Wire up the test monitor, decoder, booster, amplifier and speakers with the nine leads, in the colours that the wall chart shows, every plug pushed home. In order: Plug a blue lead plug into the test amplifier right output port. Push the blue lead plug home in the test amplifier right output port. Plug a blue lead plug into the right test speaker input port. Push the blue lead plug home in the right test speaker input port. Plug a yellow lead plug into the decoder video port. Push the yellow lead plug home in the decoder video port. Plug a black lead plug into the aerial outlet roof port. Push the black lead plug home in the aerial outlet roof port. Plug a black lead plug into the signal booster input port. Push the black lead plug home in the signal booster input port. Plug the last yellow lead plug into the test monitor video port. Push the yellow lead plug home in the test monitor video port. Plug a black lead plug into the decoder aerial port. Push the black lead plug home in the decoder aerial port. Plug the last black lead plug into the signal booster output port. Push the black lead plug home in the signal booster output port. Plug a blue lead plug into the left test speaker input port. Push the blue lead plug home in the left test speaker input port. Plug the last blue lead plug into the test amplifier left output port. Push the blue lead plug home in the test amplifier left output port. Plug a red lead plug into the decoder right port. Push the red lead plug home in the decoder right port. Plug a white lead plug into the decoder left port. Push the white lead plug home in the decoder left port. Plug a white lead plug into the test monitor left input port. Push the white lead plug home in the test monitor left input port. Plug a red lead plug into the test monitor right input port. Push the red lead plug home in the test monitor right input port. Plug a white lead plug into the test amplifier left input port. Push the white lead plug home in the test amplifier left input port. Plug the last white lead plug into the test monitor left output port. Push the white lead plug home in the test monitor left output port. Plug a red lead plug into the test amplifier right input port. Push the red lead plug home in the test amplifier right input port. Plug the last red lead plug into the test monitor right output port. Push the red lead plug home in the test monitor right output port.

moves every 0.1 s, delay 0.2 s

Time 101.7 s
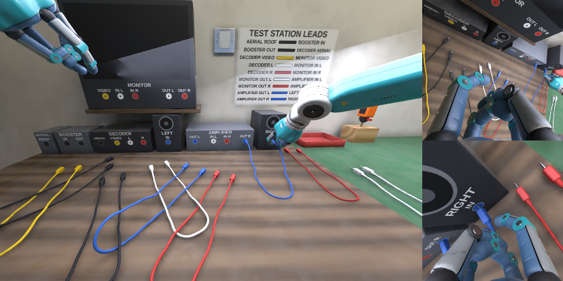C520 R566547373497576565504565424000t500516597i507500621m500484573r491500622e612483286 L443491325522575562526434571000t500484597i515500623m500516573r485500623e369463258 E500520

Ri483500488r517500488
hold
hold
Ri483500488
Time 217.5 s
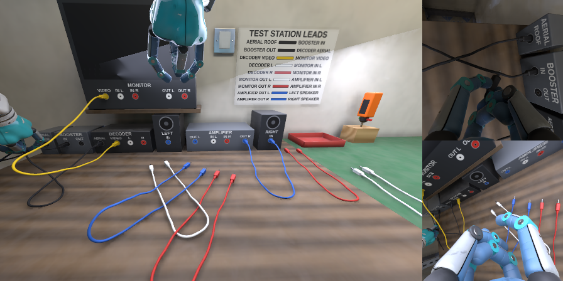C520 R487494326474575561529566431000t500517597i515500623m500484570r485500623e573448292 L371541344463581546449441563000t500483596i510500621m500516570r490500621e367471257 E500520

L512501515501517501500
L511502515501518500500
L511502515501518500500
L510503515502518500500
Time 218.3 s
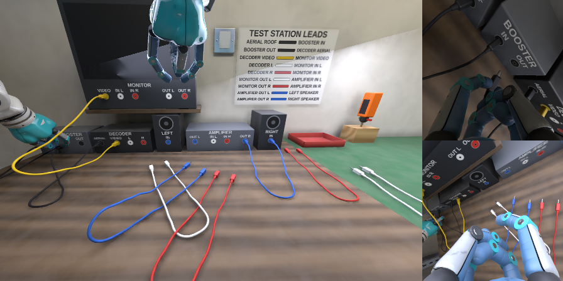C520 R487493326474575561529566431000t500517597i515500623m500484570r485500623e573448292 L380544359490579561487439578000t500483596i510500621m500516570r490500621e370474262 E500520

L500509512
L500505507
L500501502
hold
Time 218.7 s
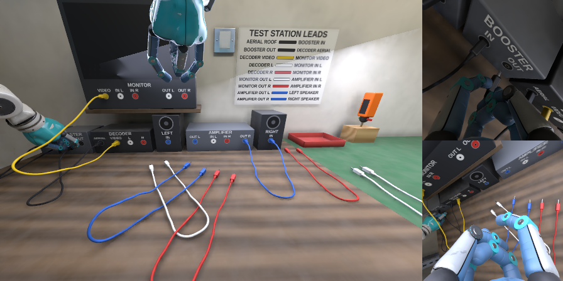C520 R487493326474575561529566430000t500517597i515500623m500483570r485500623e573448292 L381548364495578562493438578000t500483596i510500621m500516569r490500621e372477266 E500520

hold
L500498500500504500500
L499498502500508500500
L498497503500509501500
L500497503500509500500
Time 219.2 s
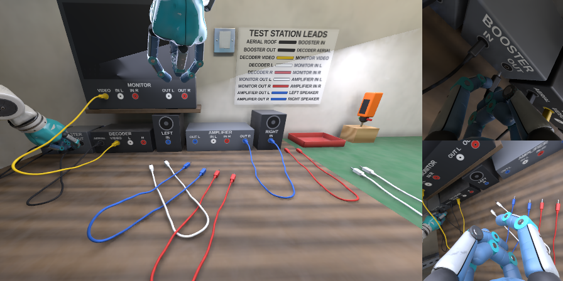C520 R487493326474575561529566431000t500517597i515500623m500484570r485500623e573448292 L381548364498578562496438578000t500483596i510500621m500516569r490500621e372478266 E500520

L500497504
L500498505
L500498505
L500497504
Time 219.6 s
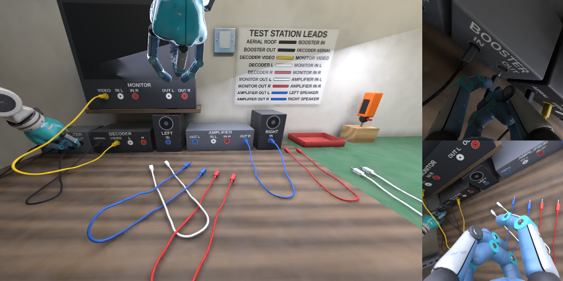C520 R487493326474575561529566431000t500517597i515500623m500483570r485500623e573448292 L380548366504579562504438578000t500483596i510500621m500516569r490500621e373479267 E500520

L500497504
L500497504
L500498505
L501498506
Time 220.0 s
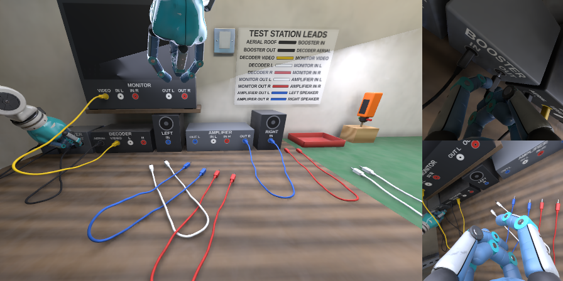C519 R487493326474575561529566431000t500517597i515500623m500484570r485500623e573448292 L380548368504579562504438579000t500483596i510500621m500516569r490500621e374480268 E500520

hold
hold
L500498501
L500498499
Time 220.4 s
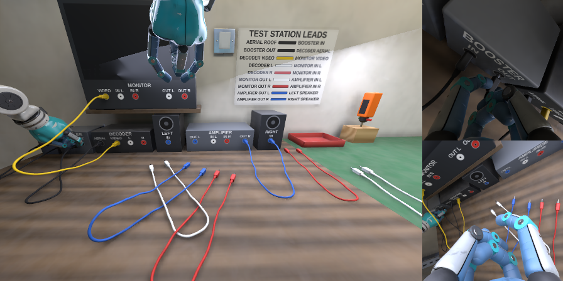C519 R487493326474575561529566431000t500517597i515500623m500484570r485500623e573448292 L380548369504579561504438579000t500483596i509500621m500516570r490500621e375480269 E500520

hold
hold
hold
Li509500499r491500499
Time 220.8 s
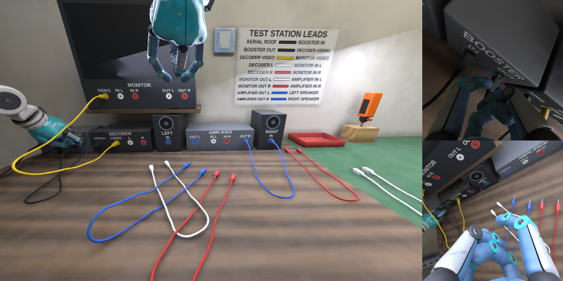C520 R487493326474575561529566431000t500517597i515500623m500484570r485500623e573448292 L380547368504579562504438578000t500483596i509500621m500516569r490500621e374480268 E500520

hold
Li509500499r491500499
Li506500501r494500501
Li500500503r500500503
Li497500502r504500502
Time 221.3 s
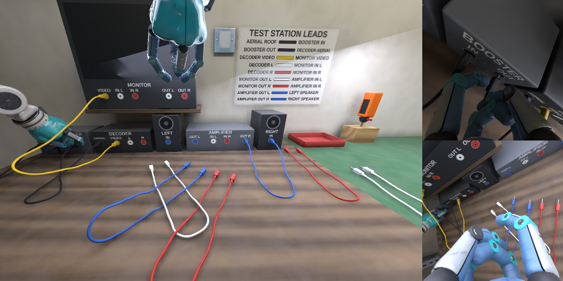C520 R487493326474575561529566430000t500517597i515500623m500484570r485500623e573448292 L380547368504578562504438578000t500483596i518500619m500516569r482500620e374480268 E500520

Li496500502r504500502
Lr503500501
Lr502500501
hold
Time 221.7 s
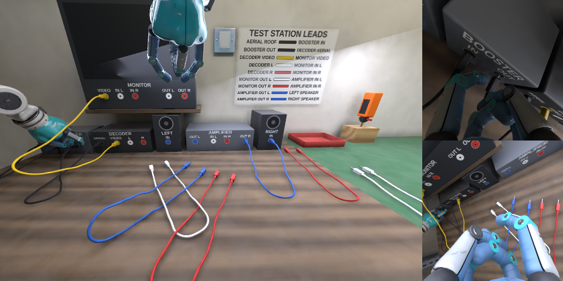C520 R487493326474575561529566430000t500517597i515500623m500483570r485500623e573448292 L380547368504578562504438578000t500483596i516500622m500516569r483500623e374480268 E500520

hold
L501500493501497501500
L502501488502494501500
L502501488503493500500
L501502491502494499500
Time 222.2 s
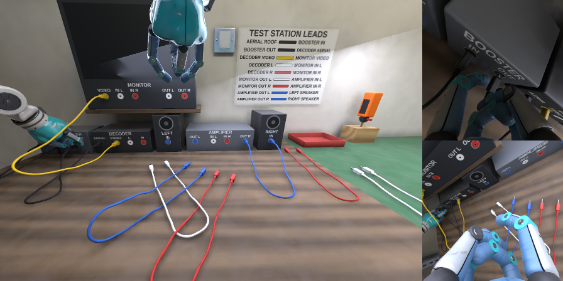C520 R487493326474575561529566430000t500517597i515500623m500484570r485500623e573448292 L381548367501578562502438578000t500483596i515500623m500516569r485500623e373478266 E500520

L501502495
hold
hold
Li491500500r508500500
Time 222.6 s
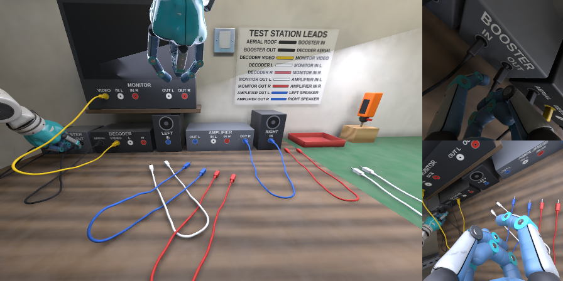C520 R487493326474575561529566430000t500517597i515500623m500483570r485500623e573448292 L381549364497577564497436577000t500483596i515500623m500516569r485500623e372478265 E500520

Li483500491r518500490
Li482500489r518500489
Li484500489r516500489
Li483500488r517500488
Li483500488r517500488
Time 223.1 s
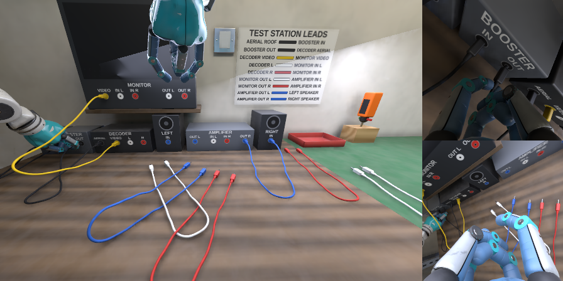C520 R487493326474575561529566430000t500517597i515500623m500484570r485500623e573448292 L381549364497577564497436577000t500483596i507500620m500517569r493500620e372478265 E500520

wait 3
L499498501
L499498503
L500497505
L501497508
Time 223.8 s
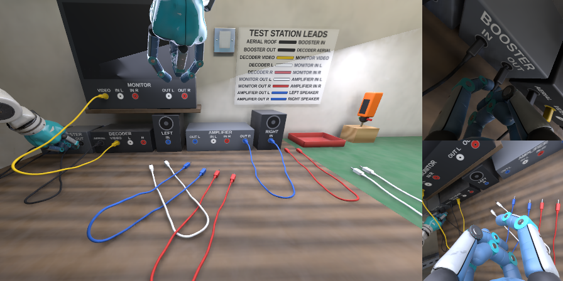C520 R487493326474575561529566431000t500517597i515500623m500484570r485500623e573448292 L381549364497577564497436577000t500483596i506500620m500516569r493500620e372478266 E500520

L502496510
L502496511501500500500i487501491r511501492
L502494514i486500490r513500491
L502494516e508500509
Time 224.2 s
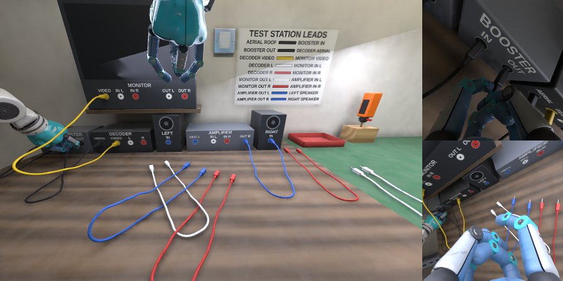C519 R487493326474575561529566431000t500517597i515500623m500484570r485500623e573448292 L381550366497578563497437578000t500483596i503500618m500516570r497500617e373479267 E500520

L502493516
L502493512
L501492505
L500493499
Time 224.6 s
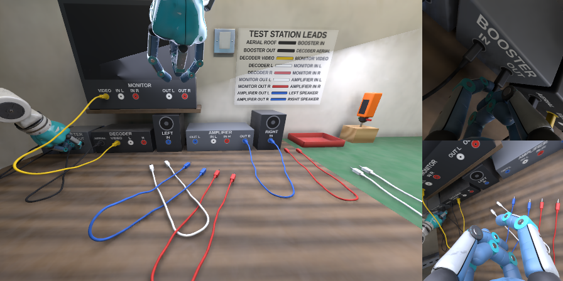C519 R487493326475575561529566431000t500517597i515500623m500483570r485500623e573448292 L381551367497578562497438578000t500483596i504500618m500516569r497500617e375479269 E500520

L499494498
hold
hold
hold
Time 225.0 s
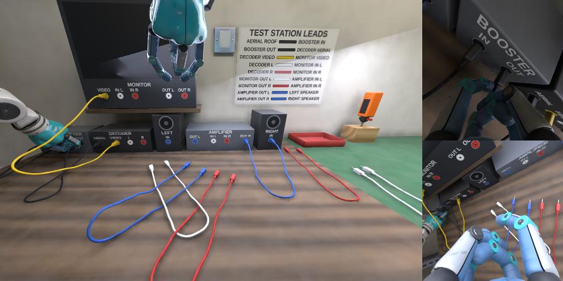C520 R487493326474575561529566430000t500517596i515500623m500484570r485500623e573448292 L381550366497577564497436577000t500483596i504500618m500516569r496500618e373478267 E500520

Li504500504r496500504
Li511500505r489500505
L500497500i511500504r489500504
Li515500504r485500504
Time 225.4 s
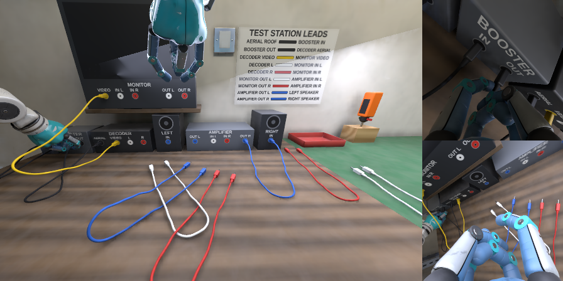C520 R487493326474575561529566431000t500517597i515500623m500484570r485500623e573448292 L380549366497577564497436577000t500483596i506500620m500516570r493500620e373478267 E500520

Li507500502r484500504
Li501500500r492500502
Lr502500500
Li497500499r507500498
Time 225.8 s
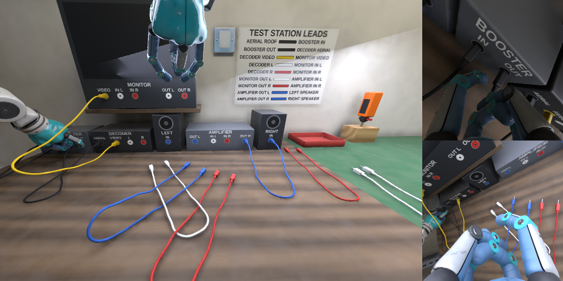C520 R487493326474575561529566430000t500517597i515500623m500484570r485500623e573448292 L380549366497577564497436576000t500483596i518500624m500516569r478500625e373478267 E500520

hold
Lr504500499
hold
hold
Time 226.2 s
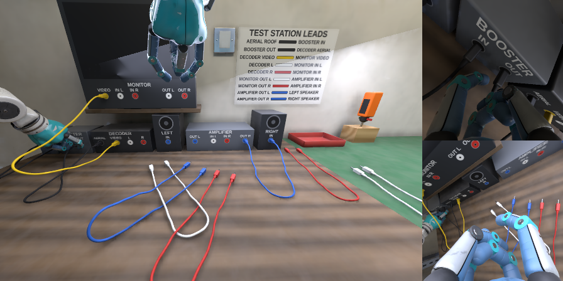C520 R487493326474575561529566431000t500517597i515500623m500484570r485500623e573448292 L381549366497577564497436577000t500483596i515500623m500516569r484500623e373478267 E500520

L500497497
L500495496
L500495497
hold
hold
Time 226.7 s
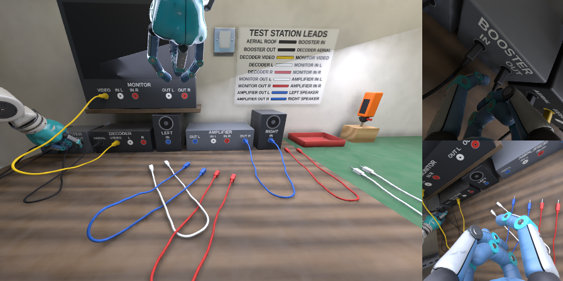C520 R487493326474575561529566431000t500517597i515500623m500483570r485500623e573448292 L380548365497577564497436577000t500483596i515500623m500516569r485500623e373477266 E500520

hold
Li491500500r508500500
Li482500491r518500490
Li482500489r518500489
Li485500489r517500488
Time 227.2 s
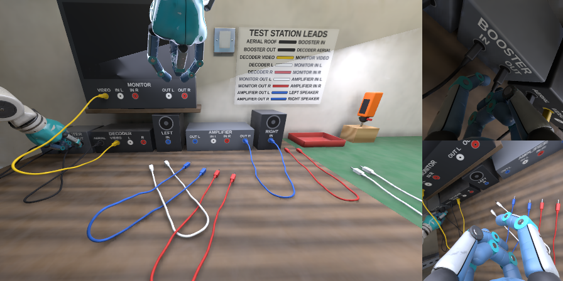C520 R487493326474575561529566431000t500517597i515500623m500484570r485500623e573448292 L381548365497577564497436577000t500483596i508500622m500516569r491500622e373477266 E500520

Li483500488r517500488
Li483500488r517500488
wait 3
L500499500
L500500503
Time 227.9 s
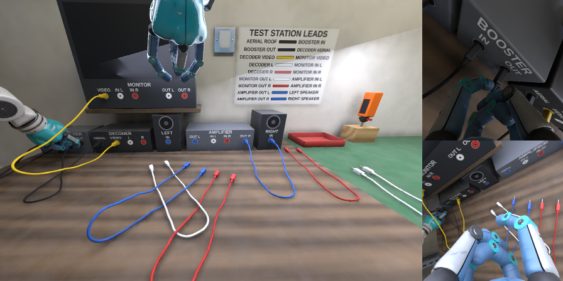C520 R487493326474575561529566430000t500517596i515500623m500484570r485500623e573448292 L381549365497577564497436577000t500483596i506500620m500516569r493500620e373477266 E500520

L500499505
L501497508
L502496510
L503495512
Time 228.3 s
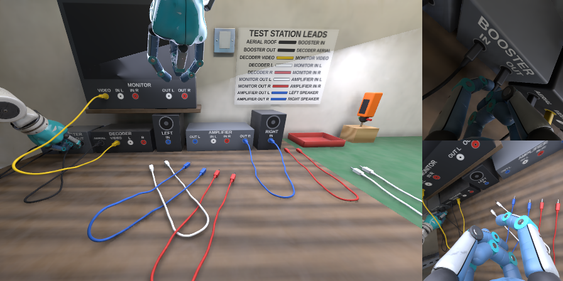C519 R487493326474575561529566431000t500517597i515500623m500484570r485500623e573448292 L380549366497577564497436577000t500483596i506500619m500516570r493500620e374478268 E500520

L502494512
L502493512
hold
hold
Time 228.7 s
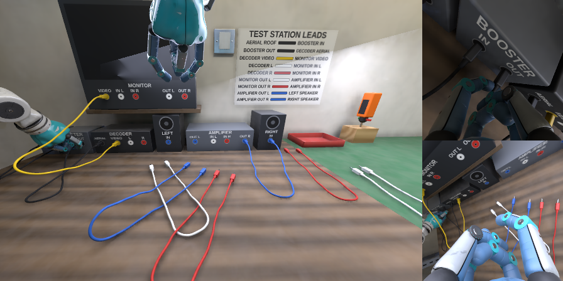C519 R487493326474575561529566431000t500517597i515500623m500484570r485500623e573448292 L381550367497578563497437578000t500483596i505500618m500516569r494500618e375479269 E500520

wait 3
L502493511
L501495505
L500496499
L500496498
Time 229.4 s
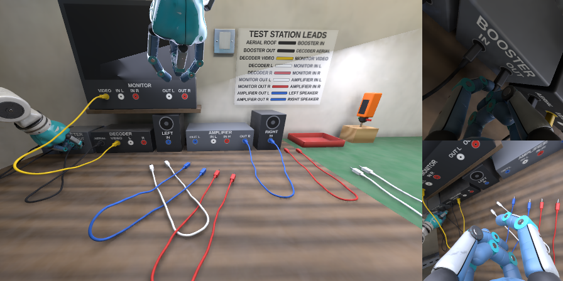C519 R487493326474575561529566431000t500517597i515500623m500484570r485500623e573448292 L381550367497578563497437578000t500483596i505500619m500516570r494500618e374479268 E500520

hold
hold
hold
hold
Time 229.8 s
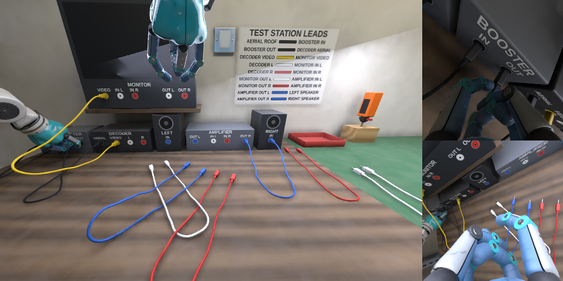C520 R487493326474575561529566431000t500517597i515500623m500484570r485500623e573448292 L381549366497577564497436577000t500483596i506500619m500516569r494500619e373478267 E500520

hold
hold
L500496500
hold
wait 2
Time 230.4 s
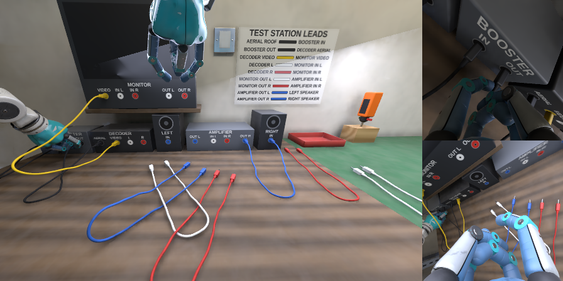C520 R487493326474575561529566430000t500517597i515500623m500484570r485500623e573448292 L381549366497577564497436577000t500483596i505500619m500516570r494500619e373478267 E500520

Li509500501r491500500
Li509500500
Li509500499r491500499
Li511500501r490500501
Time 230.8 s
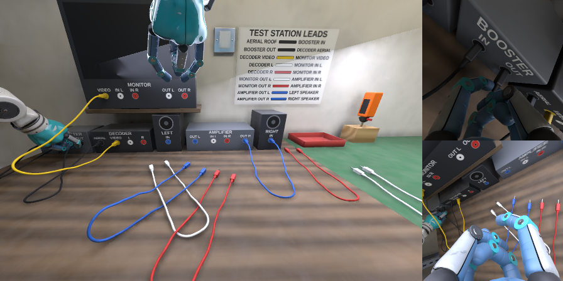C520 R487493326474575561529566431000t500517597i515500623m500484570r485500623e573448292 L381549366497577564497436576000t500483596i510500619m500516569r489500618e373478267 E500520

Li505500503r496500503
Li500500503r501500503
Li497500502r504500502
Li497500502r503500502
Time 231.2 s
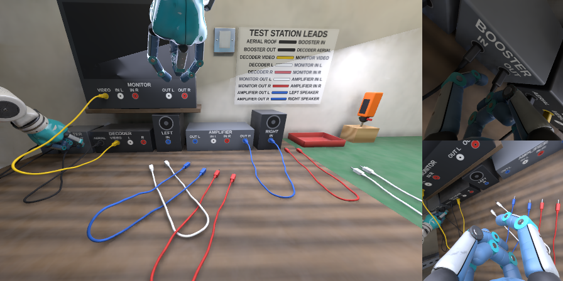C520 R487493326474575561529566431000t500517597i515500623m500484570r485500623e573448292 L380549366497577564497436576000t500483596i518500621m500517569r482500621e373478267 E500520

hold
hold
hold
hold
hold
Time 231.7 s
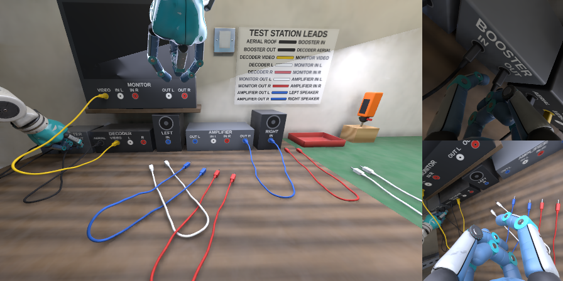C520 R487493326474575561529566431000t500517597i515500623m500484570r485500623e573448292 L380549366497577564497436577000t500483596i515500623m500516569r485500623e373478267 E500520

L500499499
hold
L500499499
L500499499
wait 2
R516499500500496500500 L501485484
R534499501500493500500 L501473469
R545498500500492500500 L502471457
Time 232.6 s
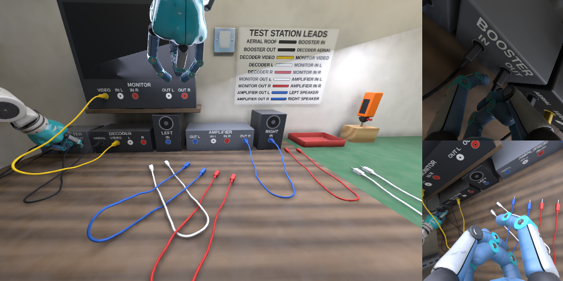C520 R487493326474575561529566431000t500517597i515500623m500483569r485500623e576448292 L381549366497577564497436577000t500483596i515500623m500516569r485500623e372476265 E500520

R546498500500491500500e553502490 L504479451500501500500
R545499502500491500500e553503486 L502488448500502500500
R546499502500491500500e553504482 L502491447500504500500
R546499501500491500500 L503492447500505499500
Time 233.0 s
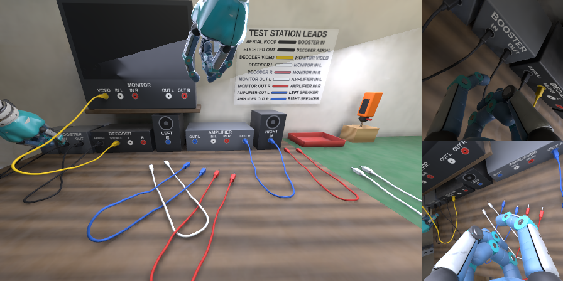C520 R506493327467575557538566435000t500517596i515500623m500484570r485500623e599449288 L381539347497576564497436576000t500483596i515500623m500516569r485500623e363467248 E500520

R545499501500491500500 L502492447500505499500
R541499501500491500500 L502492447500505500500
R537498501500492500500 L504492447499505500500
R529498501500494500500 L509493449499505500500
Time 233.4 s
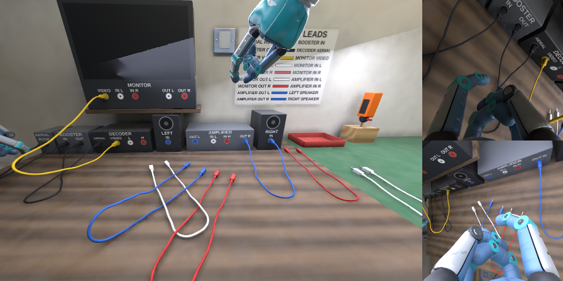C520 R525494328459575552546566441000t500517597i515500623m500484570r485500623e618452278 L382536324502576565502435576000t500483596i515500623m500516569r485500623e359459229 E500520

R521499501500496500500 L517494454500504500500
R511499501 L532496470500504499500
L545498487500505499500
R500499500 L551500498500505500500
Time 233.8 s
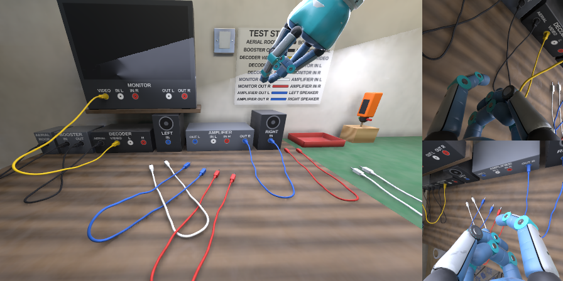C519 R537493329455575549551566445000t500517597i515500623m500484570r485500623e626454272 L388534304505576564507435576000t500483596i515500623m500516569r485500623e360452216 E500520

R500499500 L550500502500504500500
L535500502500503500500
L519499501
L511499500500501500500e498512506
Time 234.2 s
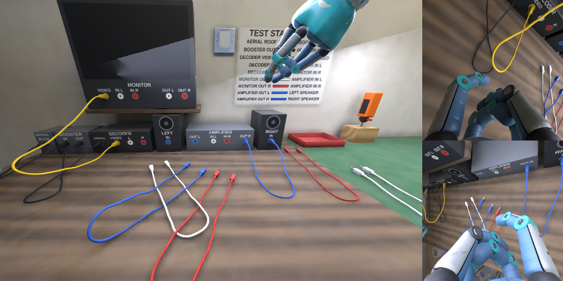C520 R537493329455575549551566445000t500517597i515500623m500484570r485500623e626453272 L409534303510576564512435575000t500483596i515500623m500516569r485500623e359457226 E500520

L511499500e496521502
L510500499e494525499
L511499500500501499500e495531498
L510498500e496536497
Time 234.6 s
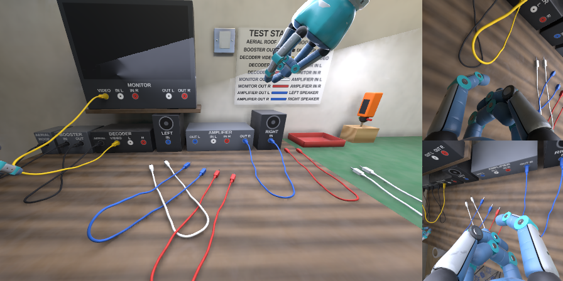C520 R537493329455575549551566445000t500517597i515500623m500483569r485500623e626453272 L414534303511577563514436575000t500483596i515500623m500516569r485500623e358464228 E500520

L510498501501501500500e495543496
L513497502501502500500e500562496
L511498501501501500500e507581492
L506498501e518591490
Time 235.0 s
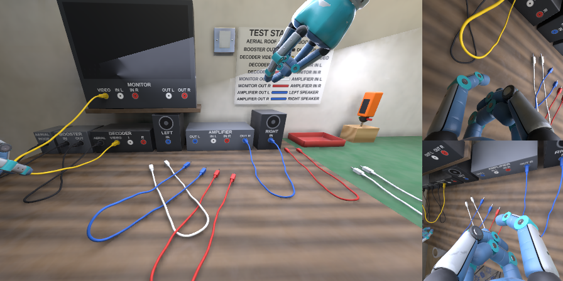C520 R537493329455575549551566445000t500517596i515500623m500484570r485500623e626453272 L419534303512576563515436575000t500483596i515500623m500516569r485500623e356484226 E500520

L505497502501499501500e532595494
L507500501500500500500e548593500
L506501499499500500500e543566501
L503501498e522529501
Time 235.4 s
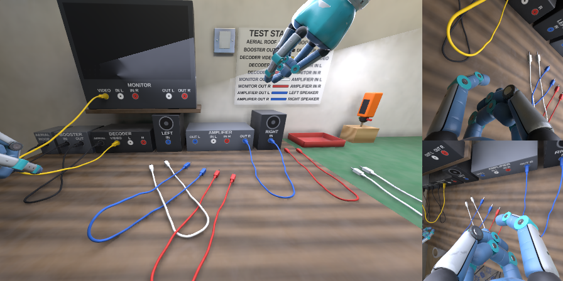C519 R537493329455575549551566445000t500517597i515500623m500484570r485500623e626453272 L423534304513576564516435574000t500483596i515500623m500516569r485500623e369523223 E500520

hold
hold
hold
hold
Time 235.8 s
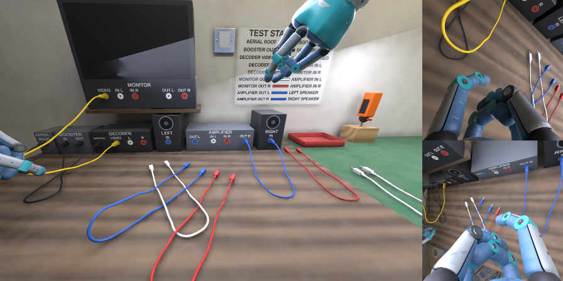C520 R537493329455575549551566445000t500517596i515500623m500484570r485500623e626453272 L424535304513577563516436575000t500483596i515500623m500516569r485500623e375530224 E500520

hold
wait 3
Le497496500
Le487484500
Le480473500
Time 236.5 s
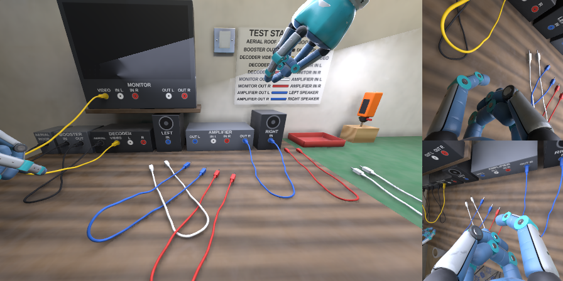C520 R537493329455575549551566445000t500517597i515500623m500483569r485500623e626453272 L424534304513577563516436575000t500483596i515500623m500516569r485500623e374529224 E500520

L500498500e480471501
Le484474501
Le489482501
hold
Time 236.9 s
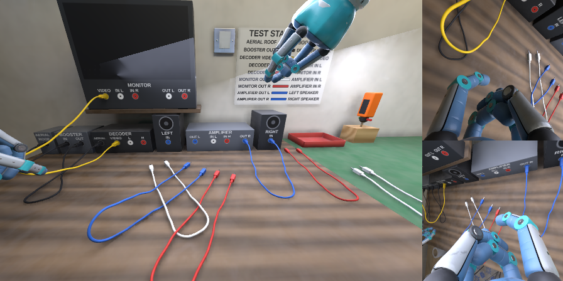C520 R537493329455575549551566445000t500517596i515500623m500484570r485500623e626453272 L424535304513577563516436575000t500483596i515500623m500516569r485500623e367518224 E500520

hold
hold
hold
L516502510500501500500
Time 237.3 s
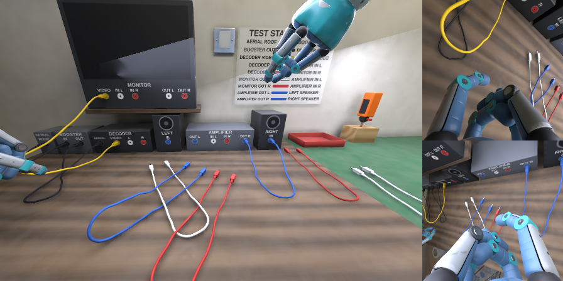C520 R537493329455575549551566445000t500517597i515500623m500484570r485500623e626453272 L424535304513577563516436575000t500483596i515500623m500517569r485500623e365516225 E500520

L533504520500502500500
L542505527500503500500
L543505527500505500500
L544505527500506499500
